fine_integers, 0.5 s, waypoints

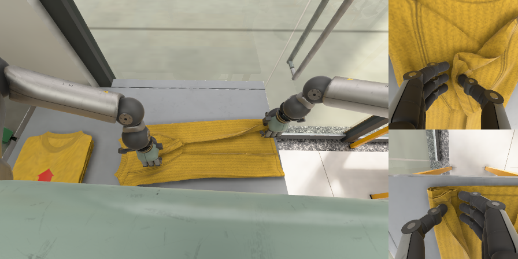R 502 -298 35, 21 2 -98, -97 -10 -21, 20, tips 0 -19 145, 23 18 147, 0 18 146, -23 18 147. L 349 178 37, 11 1 -99, 99 12 11, 15, tips 0 17 145, 23 -16 147, 0 -16 147, -23 -16 147. Base. Head 3 62. Camera 119 3 713, 47 2 -88, 5 -100 0
50164,-29752,3495,-22108,20004,-2156,1986,0,-1930,14501,2303,1806,14652,0,1826,14647,-2303,1780,14668,34881,17845,3742,20313,22892,1182,1539,0,1741,14504,2303,-1580,14670,0,-1567,14664,-2303,-1567,14657,0,0,0,518,10822

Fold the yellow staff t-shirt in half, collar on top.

47583,-29959,3538,-23122,20918,-215,2735,0,-2330,14502,2303,2169,14656,0,2182,14649,-2303,2233,14673,32164,17492,3835,21036,23706,-395,2449,0,2283,14509,2303,-1994,14672,0,-2007,14665,-2303,-2107,14660,-14,-51,-2,510,10822
